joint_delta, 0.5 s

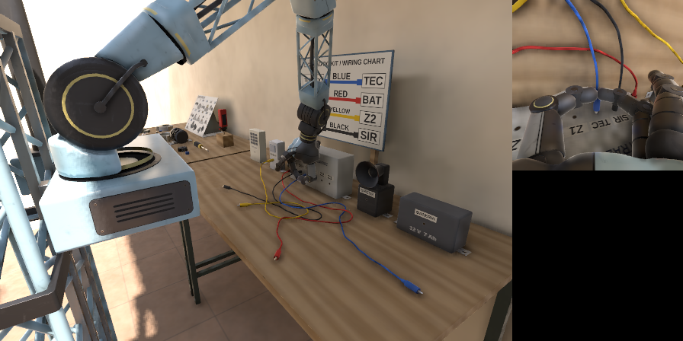R joints -2 52 24 106 -1 18 -79, 663 313 43, 1 33 -94, -11 94 33, 0, tips 0 -12 158, 30 94 177, 0 8 161, -30 94 176. Torso joints 630. Camera 78 -540 451, 41 85 -34, 89 -45 -5

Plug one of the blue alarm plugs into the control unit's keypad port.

R507494508495493504490500t500514490i500501500m500477484r500501500
